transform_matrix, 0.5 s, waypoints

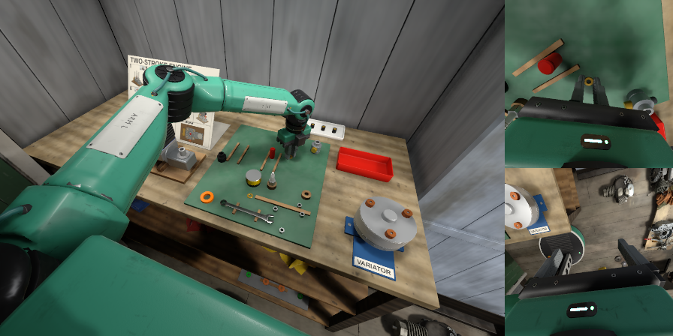R 397 -424 253, 0 0 -100, 0 -100 0, 110. L 710 106 22, 0 0 -100, 77 -63 0, 17. Base. Head 22 46. Camera 129 28 548, 64 26 -73, 37 -93 0
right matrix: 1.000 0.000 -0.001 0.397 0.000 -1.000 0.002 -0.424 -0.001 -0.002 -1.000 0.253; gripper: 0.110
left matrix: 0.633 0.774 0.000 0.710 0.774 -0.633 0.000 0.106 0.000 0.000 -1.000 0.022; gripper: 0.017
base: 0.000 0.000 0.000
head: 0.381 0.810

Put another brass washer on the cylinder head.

right matrix: 1.000 0.000 0.000 0.397 0.000 -1.000 0.001 -0.424 0.000 -0.001 -1.000 0.253
left matrix: 0.633 0.774 -0.001 0.704 0.774 -0.633 0.000 0.121 0.000 -0.001 -1.000 0.070; gripper: 0.010
head: 0.379 0.810
